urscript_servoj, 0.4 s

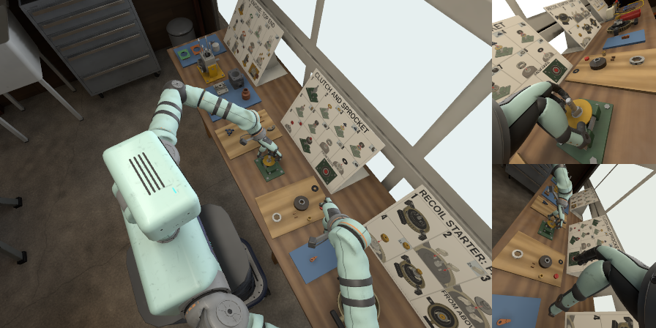R joints 60 60 -38 120 111 -86 31, 416 -120 1128, 0 0 -100, 47 88 0, 81, tips 13 -10 103, 18 89 104, 3 90 105. L joints 48 77 -68 107 115 -36 -1, 418 232 940, -22 -27 -94, -77 64 -1, 28, tips 14 -12 91, 13 -68 92, 5 -38 53. Torso joints 329. Base. Camera 141 -257 1950, 16 45 -88, 90 -44 -6
servoj([1.0412, 1.0538, -0.6573, 2.1022, 1.9316, -1.5069, 0.5420]) # right
rq_move(0) # right
set_thumb([0.013, -0.010, 0.103]) # right
set_index([0.018, 0.089, 0.104]) # right
set_middle([0.003, 0.090, 0.105]) # right
servoj([0.8343, 1.3410, -1.1807, 1.8672, 2.0078, -0.6330, -0.0180]) # left
rq_move(166) # left
set_thumb([0.014, -0.012, 0.091]) # left
set_index([0.013, -0.068, 0.092]) # left
set_middle([0.005, -0.038, 0.053]) # left
set_torso([0.329])
set_base([0.000, 0.000, 0.0000])

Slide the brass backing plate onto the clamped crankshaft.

rq_move(147) # left
set_thumb([0.014, -0.007, 0.093]) # left
set_index([0.013, -0.072, 0.096]) # left
set_middle([0.005, -0.038, 0.054]) # left
